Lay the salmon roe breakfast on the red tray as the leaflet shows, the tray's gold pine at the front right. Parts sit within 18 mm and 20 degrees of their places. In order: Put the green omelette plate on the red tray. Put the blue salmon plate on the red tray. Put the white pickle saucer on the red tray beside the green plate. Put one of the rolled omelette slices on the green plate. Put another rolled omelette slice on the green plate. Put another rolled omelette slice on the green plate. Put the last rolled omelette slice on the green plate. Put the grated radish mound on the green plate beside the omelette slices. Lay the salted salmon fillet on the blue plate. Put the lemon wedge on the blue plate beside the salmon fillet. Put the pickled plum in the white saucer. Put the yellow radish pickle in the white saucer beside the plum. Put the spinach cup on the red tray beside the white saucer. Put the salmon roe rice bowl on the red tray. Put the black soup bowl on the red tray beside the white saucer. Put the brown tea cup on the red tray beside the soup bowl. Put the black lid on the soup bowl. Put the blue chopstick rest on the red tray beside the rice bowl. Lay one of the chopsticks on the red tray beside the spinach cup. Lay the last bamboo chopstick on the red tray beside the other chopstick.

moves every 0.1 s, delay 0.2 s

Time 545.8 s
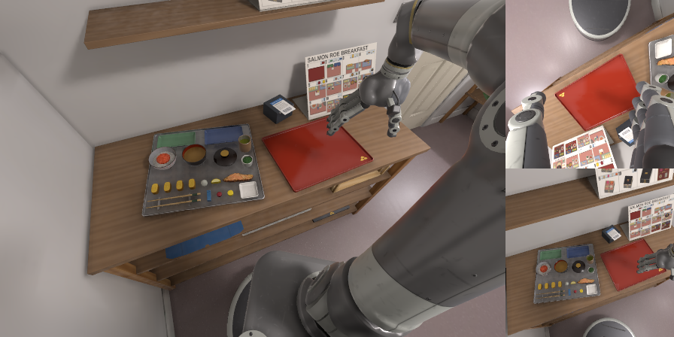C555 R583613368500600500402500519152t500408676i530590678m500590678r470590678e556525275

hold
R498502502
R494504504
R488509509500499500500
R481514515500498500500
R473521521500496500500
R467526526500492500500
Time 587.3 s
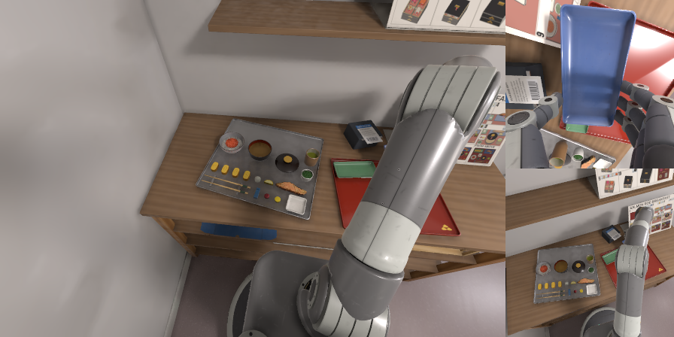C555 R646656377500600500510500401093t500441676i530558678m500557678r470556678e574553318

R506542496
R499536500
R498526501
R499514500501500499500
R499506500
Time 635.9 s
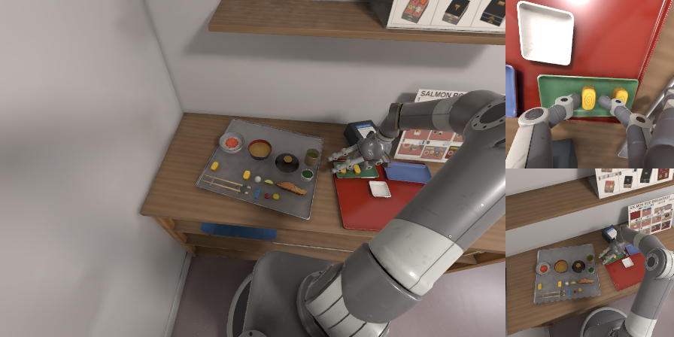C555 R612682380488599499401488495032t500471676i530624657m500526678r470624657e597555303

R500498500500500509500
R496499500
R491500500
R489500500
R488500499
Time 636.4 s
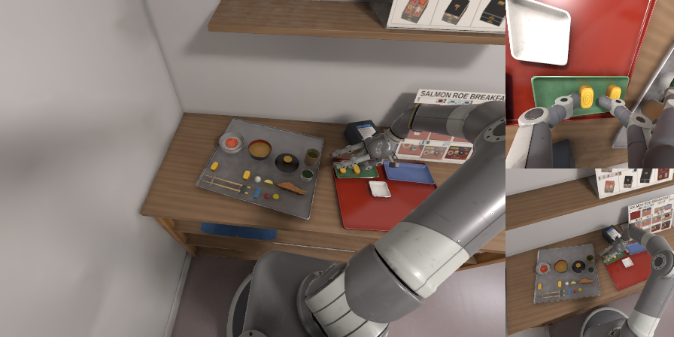C555 R611681380472596499404472495032t500471676i530624657m500526678r470624657e605561301

R489500499
R489500499
R491500500
R495497500
R499494500
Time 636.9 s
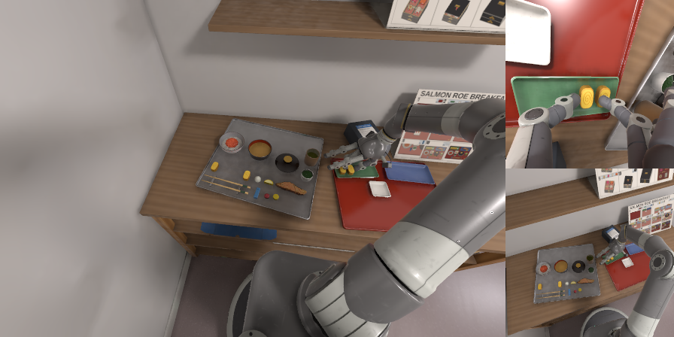C555 R605681379472596499404472495032t500471676i530624657m500526678r470624657e603559301

R502490500
R502486500
R500486500
R499491500
R500497500
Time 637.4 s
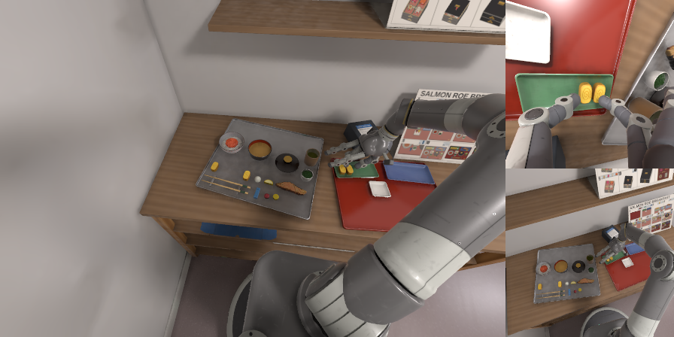C555 R605676379473596499404473495032t500471676i530624657m500526678r470624657e601556300

hold
hold
hold
R500495500t500499500m500502500
R498490500
R489485498
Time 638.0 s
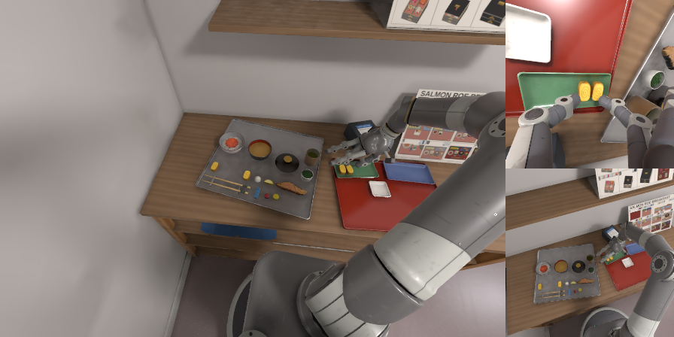C555 R605675379472596499404472495032t500471676i530624657m500526678r470624657e601555300

R477484497499501500500
R463488495499502499500
R451495494500502498500
R444498492500503498500
R442499492500504498500
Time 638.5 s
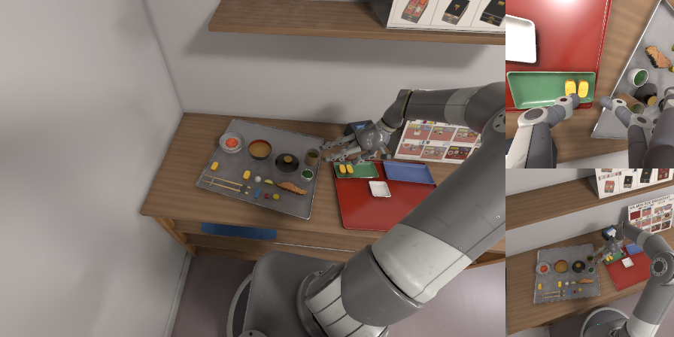C555 R595668378473596499404473497035t500470676i530624657m500528678r470624657e595549297

R442499492500505498500
R442499492500505498500
R441500493500504498500
R441500495500504498500
R441500497500504498500
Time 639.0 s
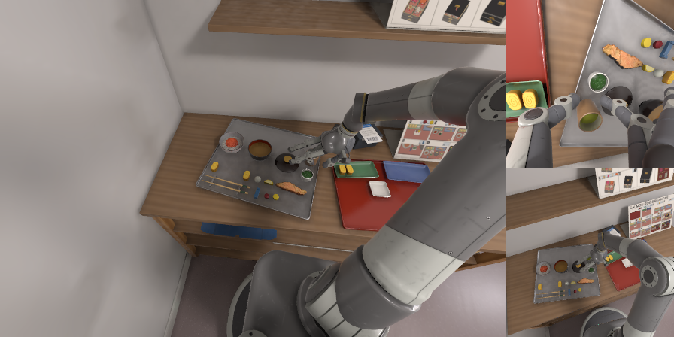C555 R563668374478597501403478505035t500470676i530624657m500528678r470624657e579539296

R441499498499504497500
R441499500499505497500
R441500502500505498500
R442500504500504498500
R442499506500504498500
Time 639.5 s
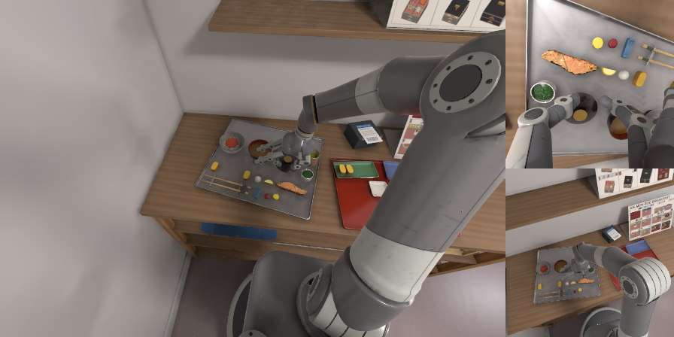C555 R530668373484599502402484514035t500470676i530624657m500528678r470624657e562535299

R442500509500504498500
R442500510500504498500
R442500511500505498500
R442499511500505498500
R442499511500504498500
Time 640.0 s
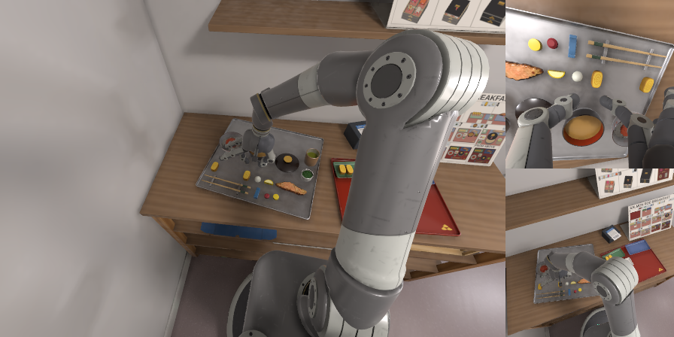C555 R497668377489599502403488523035t500470676i530624657m500528678r470624657e546538309

R443501512500504498500
R449505510500503499500
R458509508500501499500
R473513506
R487516503
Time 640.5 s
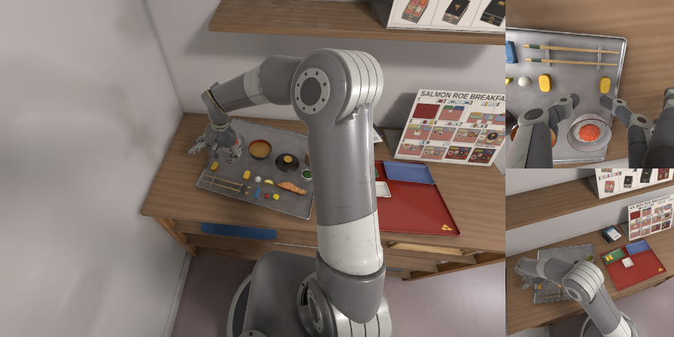C555 R466669383493600502405493531035t500470676i530624657m500528678r470624657e528548319

R497512501501500501500
R500506500
hold
hold
hold
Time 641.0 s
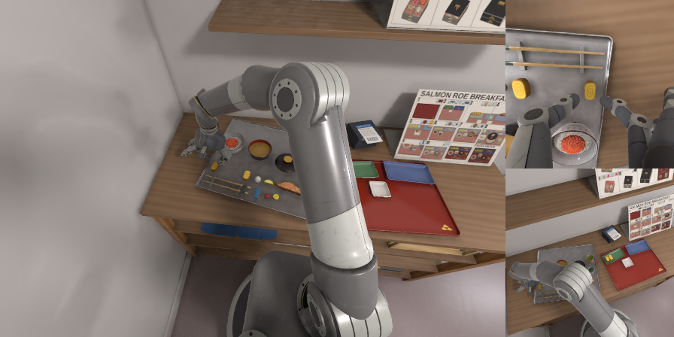C555 R458675385494600502405493531035t500470676i530624657m500528678r470624657e521554323

hold
R500504500500501500500
R500508500
R500513499
R500515499500501500500
R500515500
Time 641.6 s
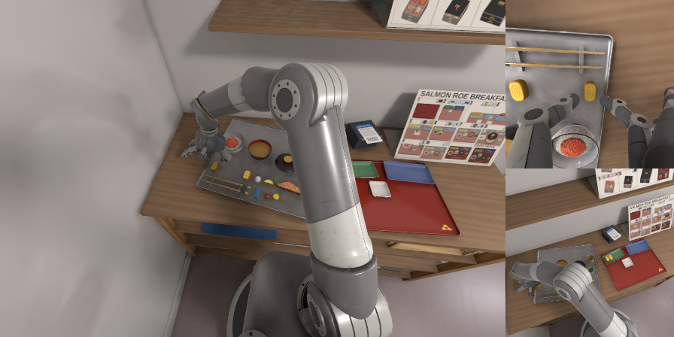C555 R458677385493600502405493532035t500470676i530624657m500528678r470624657e521555324

R501512500
R501507500
R501503500
R503501499
R505501498
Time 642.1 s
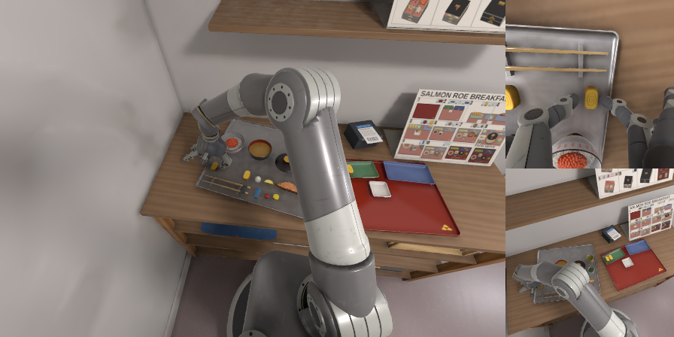C555 R458684385493600502406493533035t500470676i530624657m500528678r470624657e520558326

R503501499
R500502500
hold
R499501500
hold
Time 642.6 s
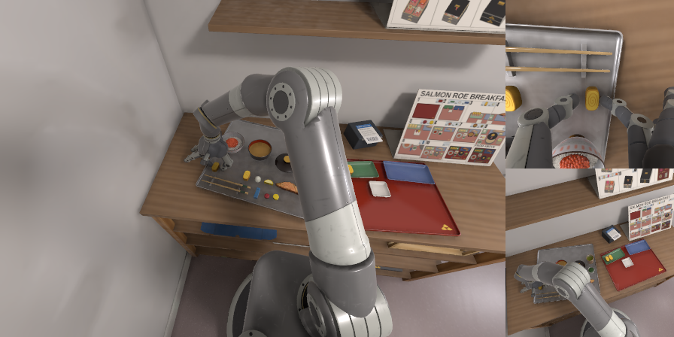C555 R459685384493600502406493533035t500470676i530624657m500528678r470624657e520558326

hold
Rt500504500m500496500
Rm500495500
Rt500504500
Rt500504500m500495500
Rt500504500m500495500
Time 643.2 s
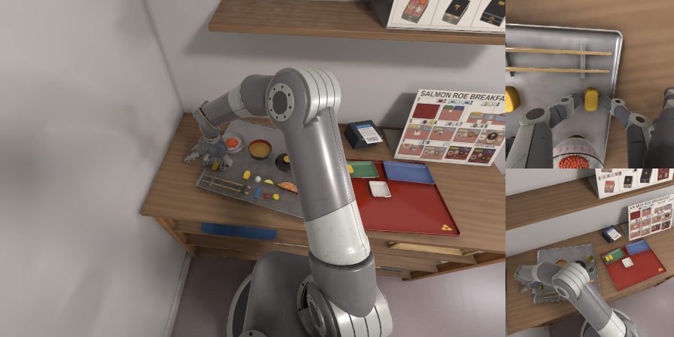C555 R459685384493600502406493533029t500473676i530624657m500525678r470624657e520558326

Rt500504500m500495500
Rt500501500m500498499
Rt500503499i500496503m500494498r500497503
Ri500493506r500493506
Rt500504499i500492506m500494498r500493506
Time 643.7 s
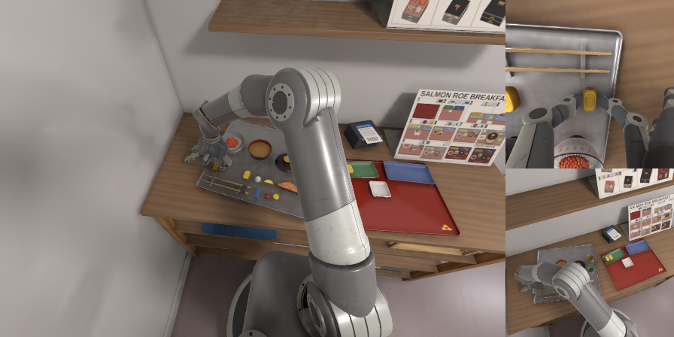C555 R459685384493600502406493533022t500476676i530624657m500521678r470624657e520558326

Ri500492506r500494505
Ri500492506r500495504
Ri500493505r500496503
R500499500i500493505
R500495500
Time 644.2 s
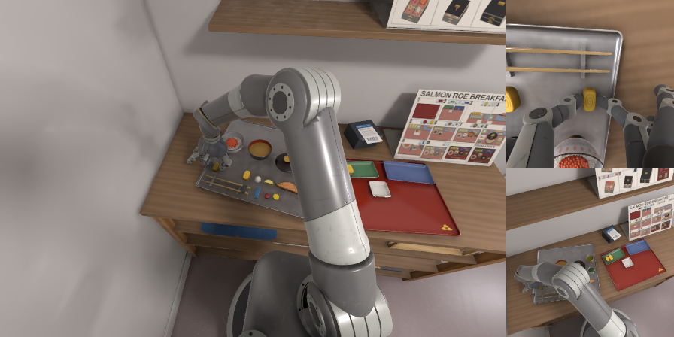C555 R459685384493600502406493533020t500477676i530613666m500520678r470616665e520558326

R500489500i500496502r500498501
R501478500
R504468500r500497502
R513460499r500496503
R525457499500499500500
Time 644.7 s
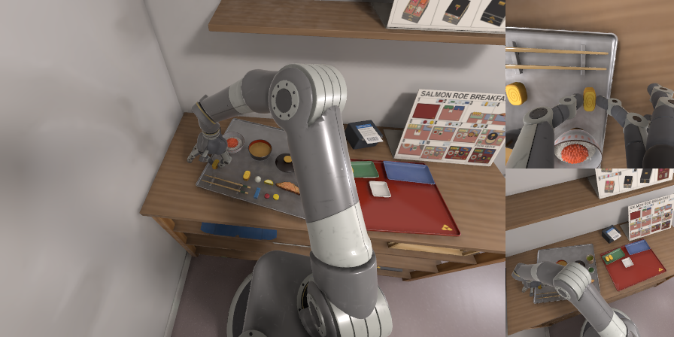C555 R459678384493600502406493533019t500477676i530605671m500520677r470612667e521555324

R541464499500498500500
R553476499499498500500r500500499
R559487499499497500500
R561494498499497499500r500500499
R561498498499498499500r500497502
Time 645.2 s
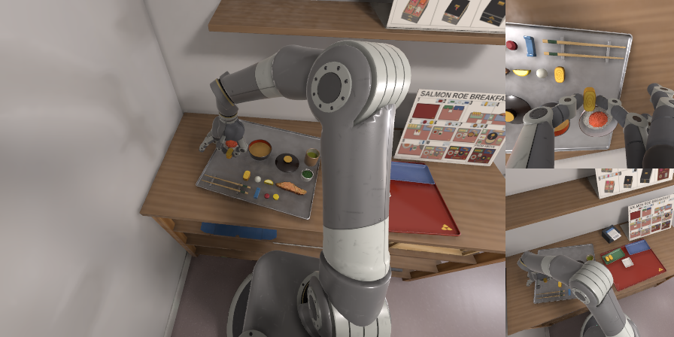C555 R479659384493600503405492530019t500477676i530606670m500520677r470608670e533542314

R561500498499498500500
R562500498500497500500
R562500498500497499500
R560500498499498499500
R560500499499497499500
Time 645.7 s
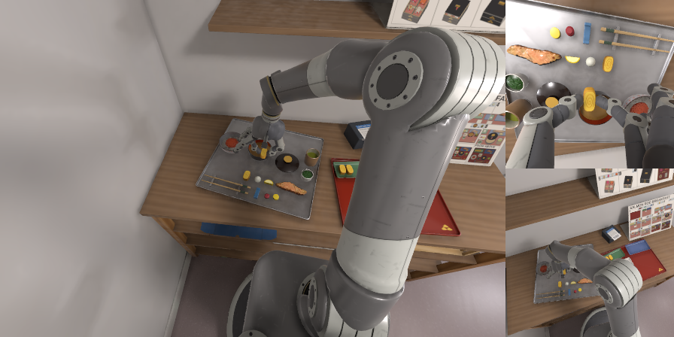C555 R514659382493600502403492524019t500477676i530606670m500520677r470605671e548536305

R561500499500497500500
R561500498500498500500
R561500498500498499500
R560500498500497499500
R560500498499497500500e524504496
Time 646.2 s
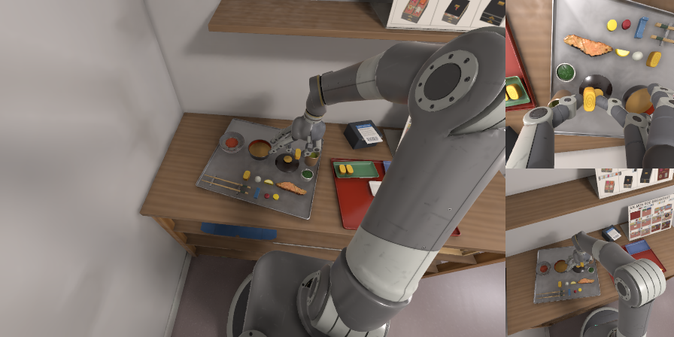C555 R547659381493600502402492519019t500477676i530606670m500520677r470605671e560534299

R561500498499498500500e525506498
R561500499500498499500
R560501498500497499500
R560501498500497499500
R561503499500498500500
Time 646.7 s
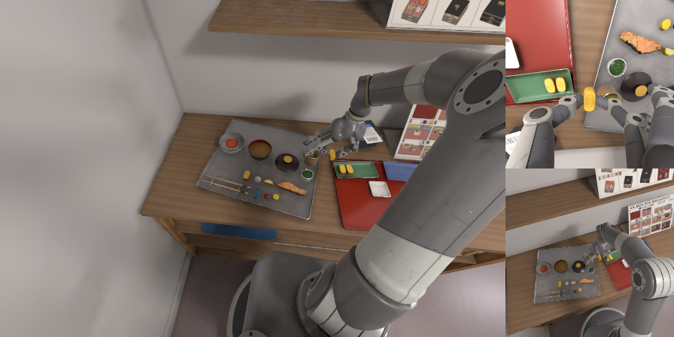C555 R581659380493600501401493514019t500477676i530606670m500520677r470605671e572537297

R560508499500498500500
R556515498500498499500
R544525498
R531532499501499499500
R515531500
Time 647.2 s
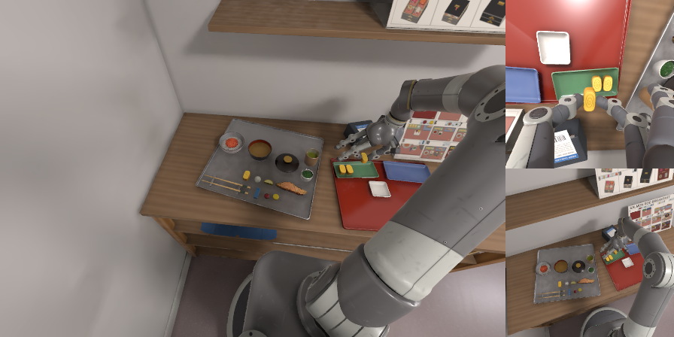C555 R614664379493600500401493509019t500477676i530606670m500520677r470605671e587544299

R504525500
R499515500
R499507500
hold
hold
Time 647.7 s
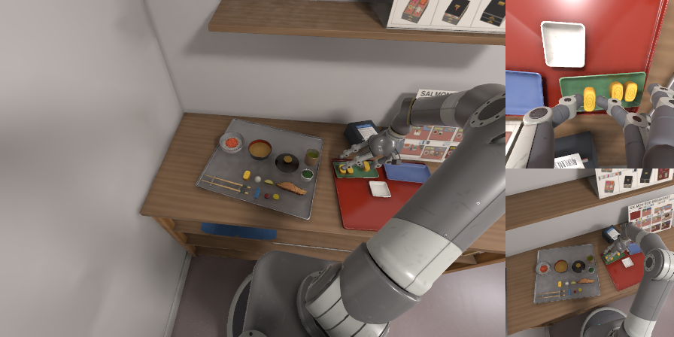C555 R620677379493600500401493508019t500477676i530606670m500520677r470605671e594552303

hold
hold
R499505500
R499510499
R499512499
R499511500
